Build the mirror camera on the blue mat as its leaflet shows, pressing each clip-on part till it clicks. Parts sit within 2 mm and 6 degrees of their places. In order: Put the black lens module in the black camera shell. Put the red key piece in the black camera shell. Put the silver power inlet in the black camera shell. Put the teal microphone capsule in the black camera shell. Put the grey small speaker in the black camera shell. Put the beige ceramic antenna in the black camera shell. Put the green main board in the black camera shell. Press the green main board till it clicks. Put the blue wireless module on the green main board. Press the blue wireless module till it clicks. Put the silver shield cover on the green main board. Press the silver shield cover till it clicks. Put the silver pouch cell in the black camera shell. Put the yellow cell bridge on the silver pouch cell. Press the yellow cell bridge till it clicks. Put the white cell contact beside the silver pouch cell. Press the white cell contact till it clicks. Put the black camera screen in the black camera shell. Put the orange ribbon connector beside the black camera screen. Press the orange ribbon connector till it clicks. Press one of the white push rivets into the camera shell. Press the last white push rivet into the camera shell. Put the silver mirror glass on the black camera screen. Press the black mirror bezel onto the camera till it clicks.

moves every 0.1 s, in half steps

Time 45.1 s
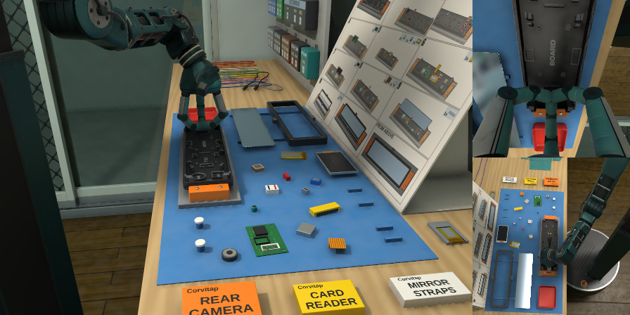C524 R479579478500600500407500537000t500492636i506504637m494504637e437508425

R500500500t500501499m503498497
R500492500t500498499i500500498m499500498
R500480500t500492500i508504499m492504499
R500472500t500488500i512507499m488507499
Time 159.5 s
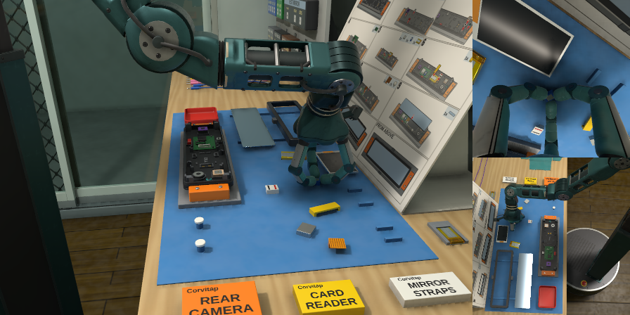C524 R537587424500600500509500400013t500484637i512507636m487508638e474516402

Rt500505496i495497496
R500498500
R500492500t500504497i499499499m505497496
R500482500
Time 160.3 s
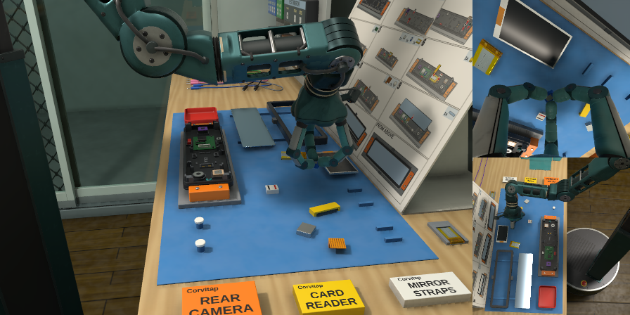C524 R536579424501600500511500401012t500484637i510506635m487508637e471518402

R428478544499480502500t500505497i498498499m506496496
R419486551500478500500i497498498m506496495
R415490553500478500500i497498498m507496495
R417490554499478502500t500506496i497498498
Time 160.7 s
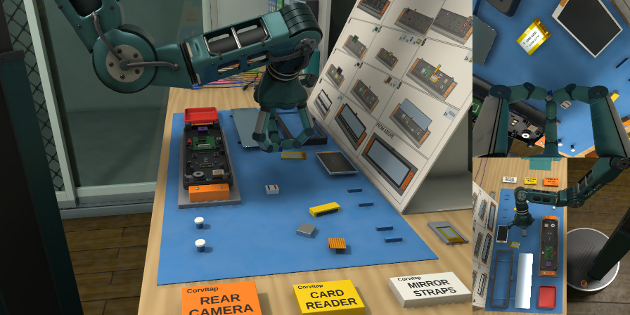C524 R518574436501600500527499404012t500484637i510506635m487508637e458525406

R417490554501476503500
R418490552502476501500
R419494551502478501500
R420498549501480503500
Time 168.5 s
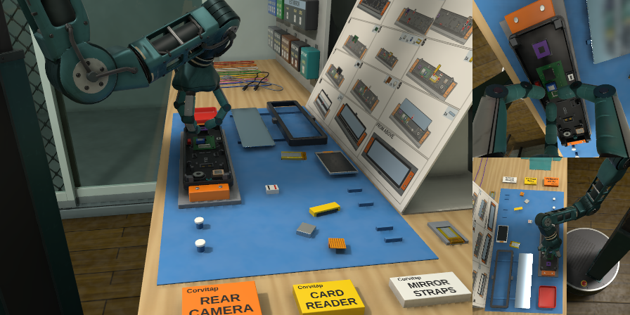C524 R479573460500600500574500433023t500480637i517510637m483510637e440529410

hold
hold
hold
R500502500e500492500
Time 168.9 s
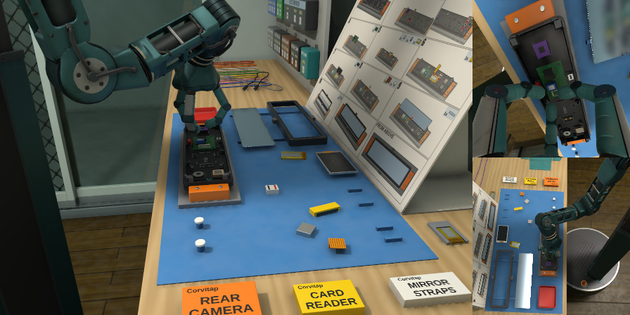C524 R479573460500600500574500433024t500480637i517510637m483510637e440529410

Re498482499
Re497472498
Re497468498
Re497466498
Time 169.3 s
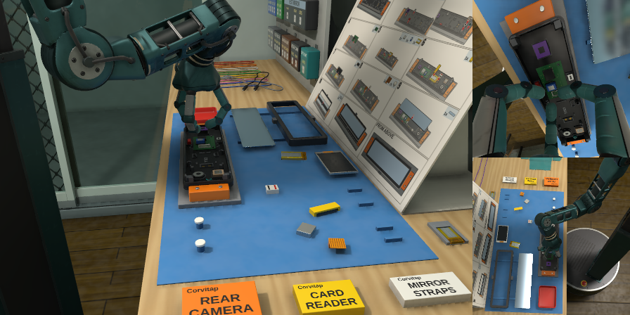C524 R479573461500600500574500433024t500480637i517510637m483510637e440524409

Re497468498
R500500500e498472499
Re498478499
R500498500
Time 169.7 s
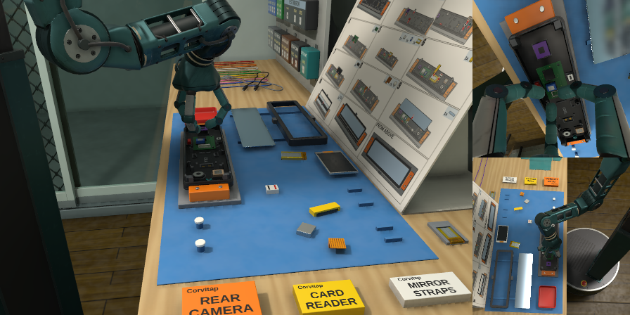C524 R479573461500600500574500433024t500480637i517510637m483510637e439518409

hold
hold
R505500492t500496500i504502500m496502500
R509500482500502500500t500494500i506503500m494503500
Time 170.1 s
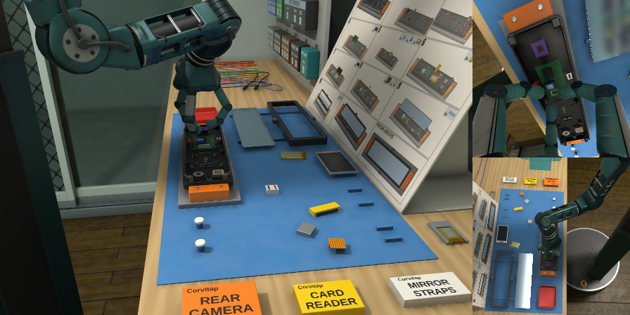C524 R479573460500600500574500433025t500479637i518510637m482510637e439517409

R516500470500504500500
R525500459500504500500
R533500443501506498500
R541500431502508497500
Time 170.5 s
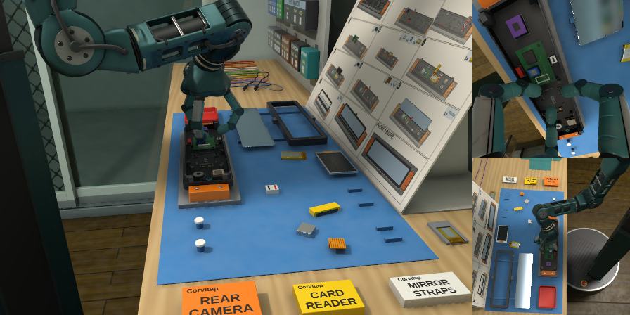C524 R486573449501600501571500429036t500474637i523513637m477513637e439518406

R546500423504510490500
R549500418508510484500
R547500414507510481500
R549498415503510480500
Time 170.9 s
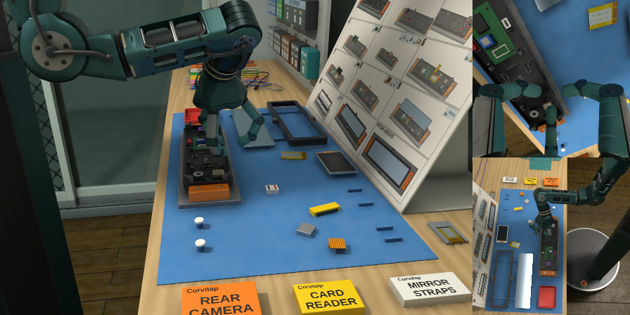C524 R497573431512599506565497424036t500474637i523513637m477513637e436518401

R550500416501510484500
R550502416499510487500
R550504416495510492500
R552506417493512496500
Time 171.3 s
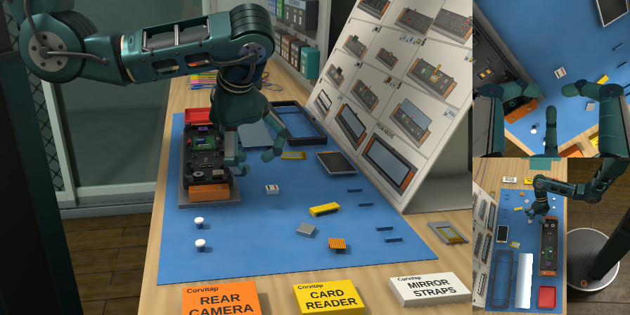C524 R506573414520598505559492420037t500474637i523513637m477513637e439518399

R552508417494512499500
R547512421494510501500
R544514429495508504500
R540512436496508510500
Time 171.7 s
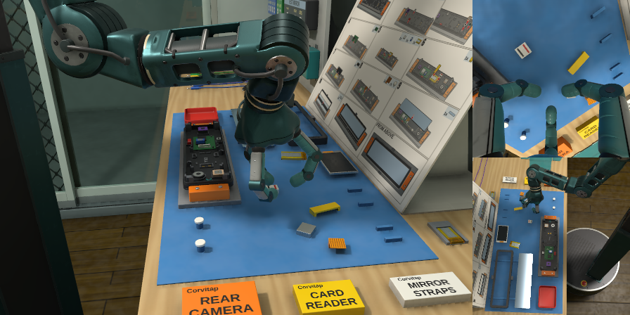C524 R518576395518598500553490416037t500474637i523513637m477513637e450515394

R536510447498508515500
R531508454500506519500
R526508462500504519500
R518506471501504517500
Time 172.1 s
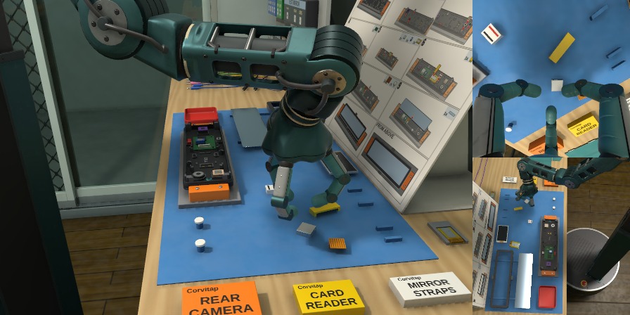C524 R524578385504600500550498413037t500474637i523513637m477513637e466508388

R513504480500502512500
R508502486499502506500
hold
R500500500500500500500
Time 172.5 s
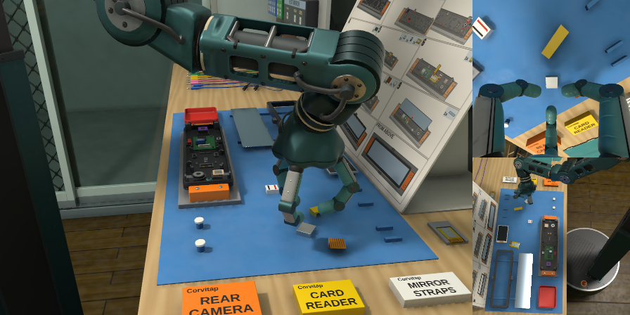C524 R525579383500600499549500413037t500474637i523513637m477513637e472504385

hold
R500500500
hold
R502506501
R502514501
R503524502
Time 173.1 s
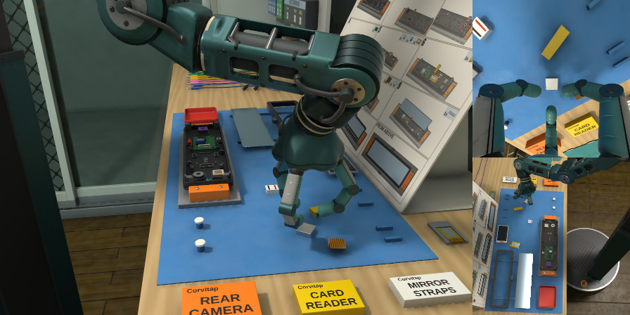C524 R525580383500600500549500413037t500474637i523513637m477513637e473504385

R505528503502498501500
R503526502
R502522501
R500516500
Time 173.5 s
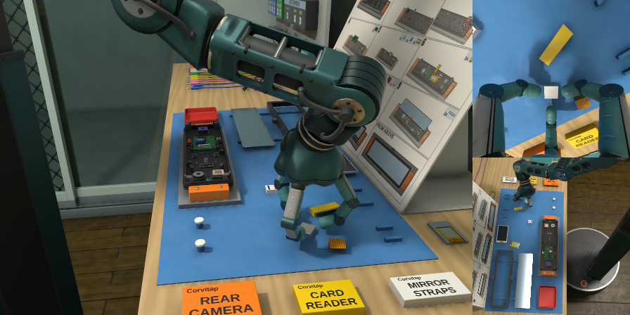C524 R526586383499600500550501413037t500474637i523513637m477513637e478500384

R500510500
hold
hold
hold
Rt500506500i495497500m505497500
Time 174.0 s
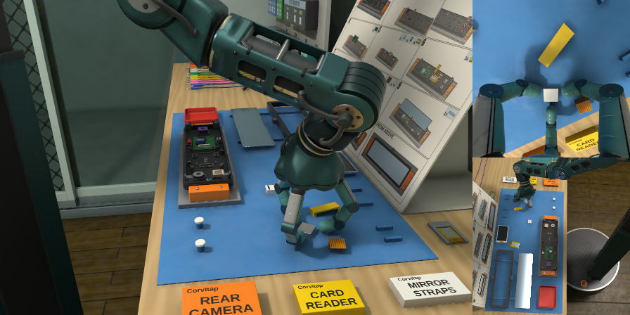C524 R526587383500600500550500413037t500474637i523513637m477513637e479499384

Ri491495500m509495500
Rt500506500i495497500m505497500
Ri495497500m505497500
Rt500500499i497499498m501499499
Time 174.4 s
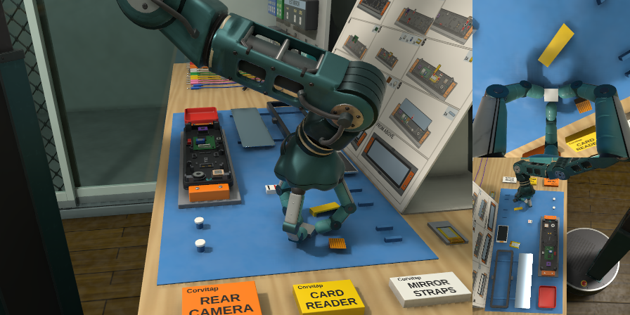C524 R526587384500600500550500413024t500479637i518511638m484509637e479499384

Rt500502497i494497496m504498497
Rt500503497i494496495
Rt500505497i493496496m504498497
R500494500
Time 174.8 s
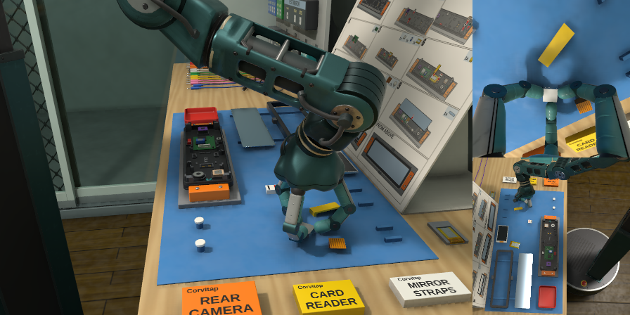C524 R526587384500600500550501413023t500478636i518510637m486508635e479499384

R500484500t500505498
R500468500499500497500t500504498i495497497m501499499
R500452500m501499500
R494454506497492489500
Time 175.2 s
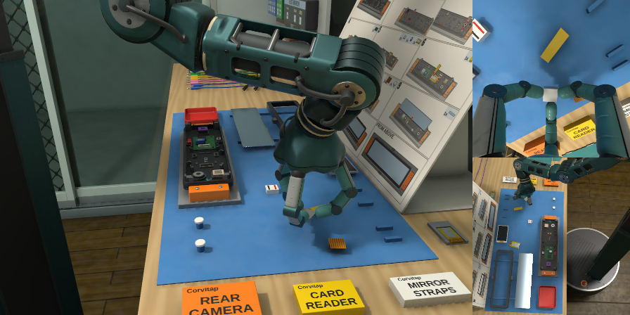C524 R526579384502600500550499414023t500478637i518510637m486508635e473503385

R489470514495482471500i494496497m502498499
R481482523492472460500t500505497i494496496m503498498
R476484530489462458500m503498498
R475484536485456460500i494496496m503498498
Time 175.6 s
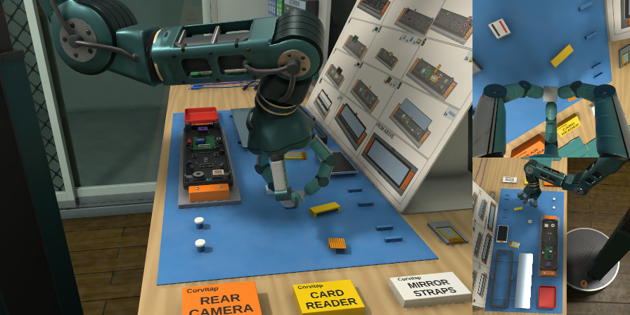C524 R523575389531595497566476429022t500478637i518510637m486508635e454514392

R475484541482452465500m503498498
R474484542481448469500t500504498i494496496m502498499
R474488542480446476500i495496497m501498499
R472490544477446483500m502498499
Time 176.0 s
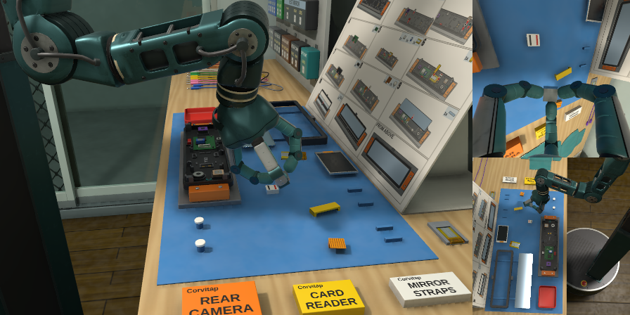C524 R518572397550587499579454459022t500478637i518510637m486508635e438518397

R472494549475444491500t500505497i494496496m502498498
R472496549474442496500i494495495m502497498
R472498549475442499500m502497498
R474500550475444499500i494495496m502497499
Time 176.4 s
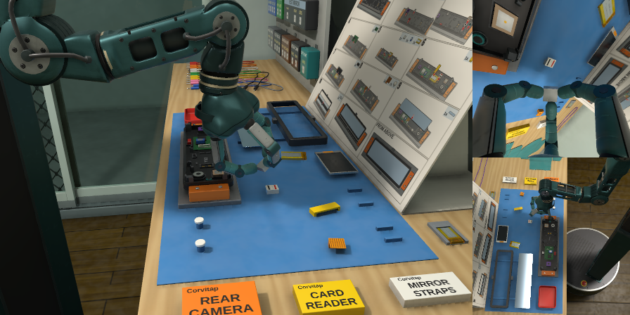C524 R511570409553585507584447511022t500478637i518510637m486508635e431519399

R471500550476442497500i494495496m502497499
R472498549477440495500i494495496m502497499
R472500549477442495500i494495496m502497498
R472500549475442494500i494495496m502497498
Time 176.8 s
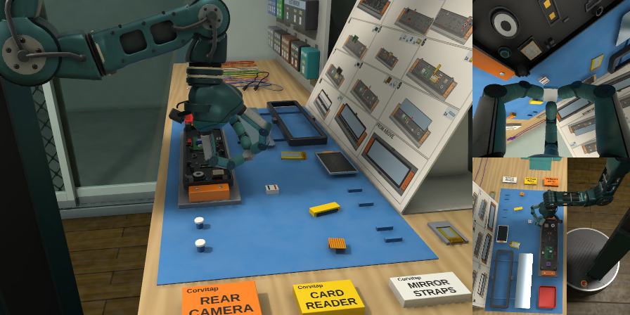C524 R506570419551585513570450551022t500478637i518510637m486508636e427519399

R472500549477442495500i494495496m502497498
R474502550479442496500i494495496m502497498
R474502550478442498500i494495496m502497498
R472502549477442500500t500504498i495495496m502497498
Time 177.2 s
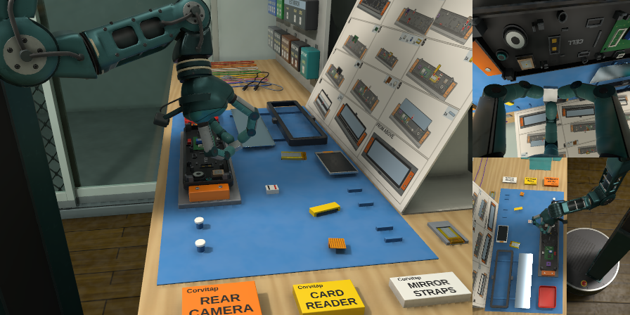C524 R499571432545587521533462587022t500478637i518510637m486508636e424519398

R475502548477442500500t500505498i494495496m502497498
R475502548476440501500t500504498i496496497m500498499
R475502548477442502500i496496497m500498499
R475502548478442505500i496496497m500498499
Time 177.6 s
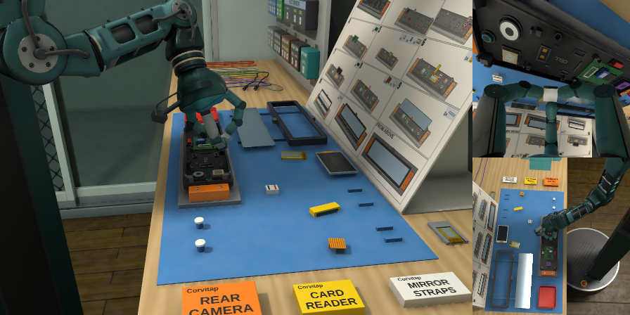C524 R494571441535591522496478597022t500478637i518510637m486508635e426519399

R476502546476442508500i496496497m500498499
R479502546475444510500i496496497m500498499
R479502546474444515500i496496497m500498499
R479502546475446517500i496496497m500498499
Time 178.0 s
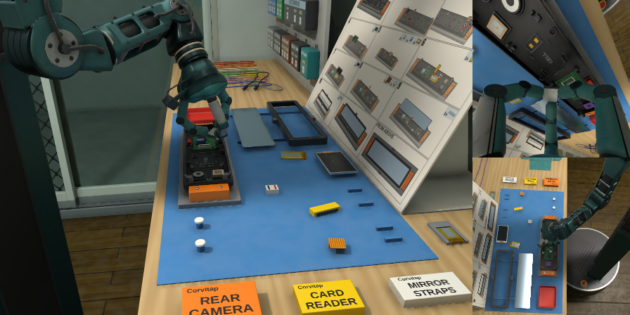C524 R487572453516598514451495587022t500478637i518510637m486508635e430519405

R480502544474446519500i496496497m500498499
R479502541477448518500i496496497m500498500
R480502539483450513500i496496497m500498500
R479502537490452508500i496496497m500498500
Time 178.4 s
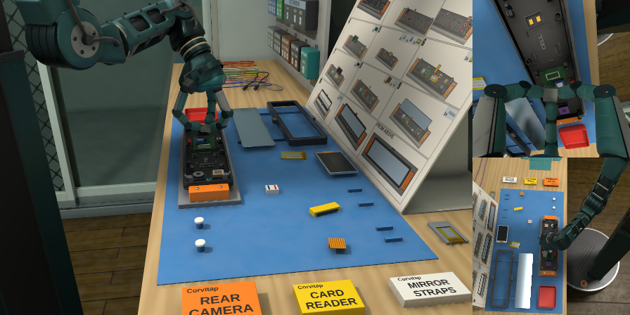C524 R482572462502600501421501562022t500478637i518510637m486508635e434517414

R480502532495458504500i496496497m500498499
R486504527499466502500i496496497m500498499
R490512520500474500500i496496497m500498499
R493520512500484500500i496496497m500498500
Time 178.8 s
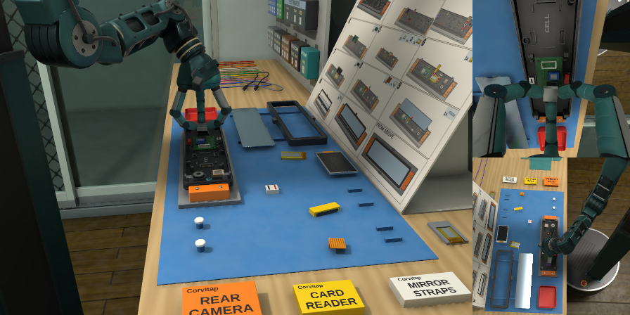C524 R479574467501600500409501541022t500478637i518510637m486508635e434517415

R497520505502492501500i496496497m500498500
R499514502i496496497m500498500
R500506500i496496497m500498499
Ri496496497m500497499
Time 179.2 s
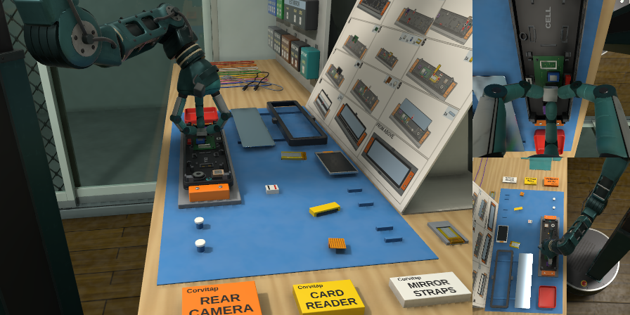C524 R479577467500600500408500539022t500478637i518510637m486508635e434517415

Rt500505497i496496497m500497499
Ri496495497m500497499
R500502500498498499500i496495497m500497499
R498506499497496498500t500504498i496496497m500498500
R498510499497494498500i496496497m500498500
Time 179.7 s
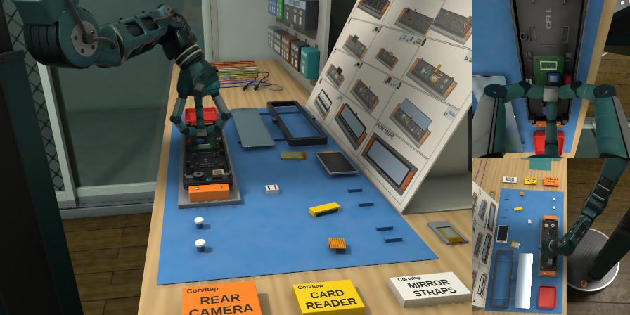C524 R479578467501600499408501538022t500478637i518510637m486508635e433517415

R500514500i496496497m500498500
R500514500i497496497m500498499
R499510502t500504497i497496497m500498499
Ri496496497m500498499
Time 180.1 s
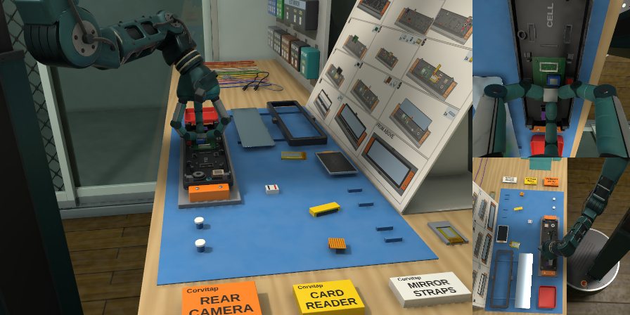C524 R479580467501600498407502537022t500478637i518510637m486508635e433517415

Rt500504498i496495497m500498500
R499502502i496495497m500498500
Ri496495497m500498499
Rt500504498i495495497m501497499
